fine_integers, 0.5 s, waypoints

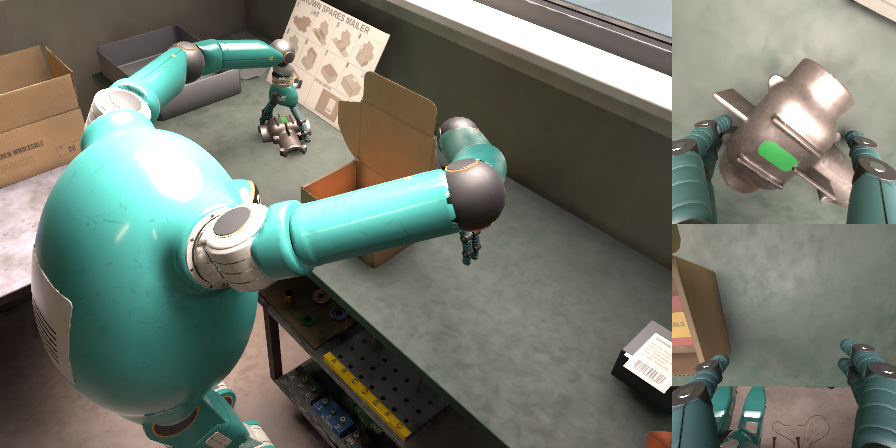R 476 -238 151, 0 0 -100, 7 -100 0, 122, tips 0 -70 146, 12 69 147, -12 69 147. L 579 475 15, -1 0 -100, 30 -95 0, 126, tips 0 77 144, 12 -64 146, -12 -76 146. Base. Camera -275 -849 982, 47 60 -64, 79 -62 0
47577,-23842,15096,-31357,-1134,-2,12240,0,-7029,14560,1151,6929,14672,-1152,6913,14679,57895,47524,1480,-31040,-4809,199,12610,0,7743,14439,1152,-6436,14597,-1151,-7628,14583,0,0,0

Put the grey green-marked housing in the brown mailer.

47580,-23850,15098,-31357,-1134,-4,12165,0,-6983,14581,1151,6891,14614,-1151,6913,14665,57881,47513,1453,-31062,-4788,199,10158,0,3290,15157,1151,-2990,14796,-1152,-3949,15310,2,-1,-1
